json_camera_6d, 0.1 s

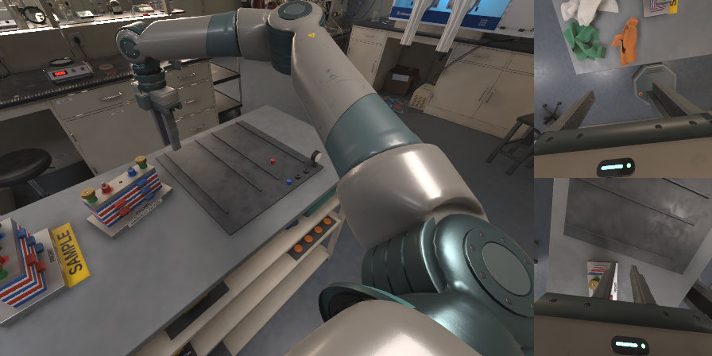R -278 -102 682, -1 73 68, 81 41 -43, 32. L -501 208 52, 1 74 68, 73 -47 50, 128. Base. Head -43 42. Camera 570, 0 -74 -68
{"right": {"position": [-0.278, -0.102, 0.682], "rotation": [0.590, -0.545, 0.596, 0.807, 0.407, -0.427], "gripper": 0.032}, "left": {"position": [-0.501, 0.208, 0.052], "rotation": [-0.686, -0.488, 0.539, 0.727, -0.467, 0.503], "gripper": 0.128}, "base": [0.000, 0.000, 0.000], "head": [-0.756, 0.739]}

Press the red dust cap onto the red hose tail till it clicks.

{"right": {"position": [-0.210, -0.112, 0.711], "rotation": [0.618, -0.530, 0.581, 0.786, 0.416, -0.457], "gripper": 0.032}, "left": {"position": [-0.501, 0.208, 0.052], "rotation": [-0.687, -0.488, 0.539, 0.727, -0.467, 0.503], "gripper": 0.128}, "base": [0.000, 0.000, 0.000], "head": [-0.754, 0.739]}
